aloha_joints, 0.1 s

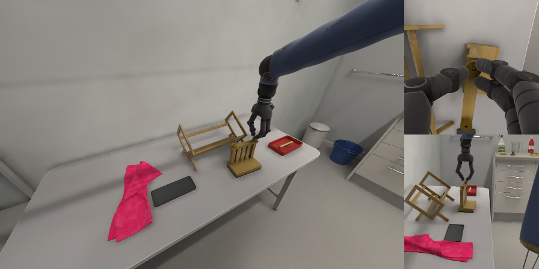R joints 134 13 -141 94 -49 40 -55, 830 -91 199, 0 1 -100, -75 -67 0, 8, tips 0 -16 176, 15 15 178, -15 15 178. Torso joints 510. Base. Camera 143 21 597, 81 23 -54, 27 -96 0
[2.339, 0.226, -2.455, 1.640, -0.849, 0.699, -0.965, 0.05, 0.000, -0.016, 0.176, 0.015, 0.015, 0.178, -0.015, 0.015, 0.178, 0.510, 0.000, 0.000, 0.000]

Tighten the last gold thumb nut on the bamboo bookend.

[2.374, 0.194, -2.522, 1.657, -0.750, 0.719, -1.359, 0.05, 0.000, -0.016, 0.176, 0.015, 0.015, 0.178, -0.015, 0.015, 0.178, 0.510, 0.000, 0.000, 0.000]
